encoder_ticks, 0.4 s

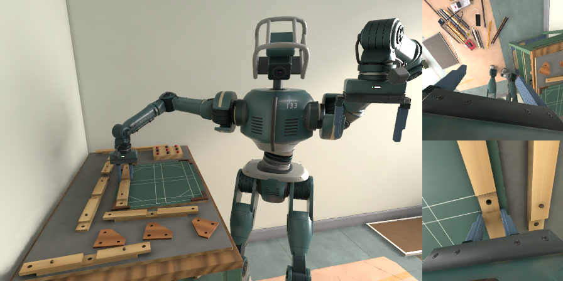R joints 76 111 -95 97 -87 71 -45, 232 -622 38, 2 -1 -100, 50 -87 2, 36. L joints 137 29 -124 68 -51 99 -151, 511 234 366, 0 0 -100, 0 -100 0, 110. Torso joints 381. Base. Camera 1185 81 529, -92 -29 -28, -30 95 -1
2916,3314,971,3147,1057,2855,1532,36,3610,2379,634,2820,1472,3178,336,110,381,0,0,2048

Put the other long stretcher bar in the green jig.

2916,3313,976,3144,1058,2860,1530,54,3610,2379,634,2820,1472,3178,336,110,381,0,0,2048
